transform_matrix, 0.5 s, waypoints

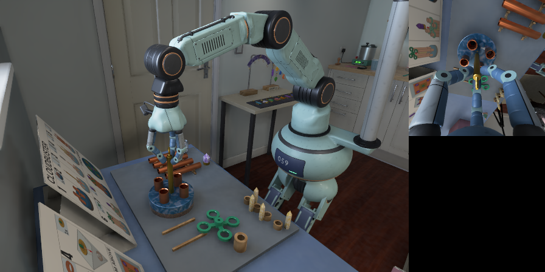R 620 -8 167, 0 0 -100, -96 27 0, 16, tips 0 -16 147, 14 8 147, -14 8 147. Base. Camera 896 515 509, -54 -72 -43, -80 60 1
matrix: -0.272 -0.962 0.002 0.620 -0.962 0.272 -0.004 -0.008 0.003 -0.003 -1.000 0.167; gripper: 0.016; thumb: 0.000 -0.016 0.147; index: 0.014 0.008 0.147; middle: -0.014 0.008 0.147
base: 0.000 0.000 0.000

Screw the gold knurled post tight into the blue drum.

matrix: -0.264 -0.964 0.003 0.619 -0.964 0.264 -0.003 -0.008 0.003 -0.003 -1.000 0.167; gripper: 0.000; thumb: 0.000 -0.008 0.143; index: 0.005 0.003 0.143; middle: -0.003 0.002 0.142
